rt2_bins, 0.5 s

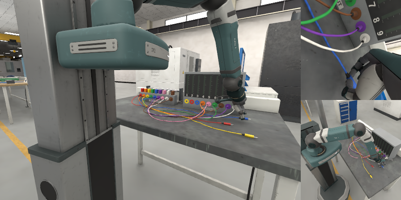R 475 483 16, 39 -9 -92, 21 98 0, 1, tips 18 35 106, 19 57 108, 7 44 66. Base. Camera 261 -334 260, -34 92 -20, 94 35 0

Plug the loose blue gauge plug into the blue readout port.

0 127 127 134 128 128 128 255 128 127 128 128 129 128 128 128 126 128 128 128
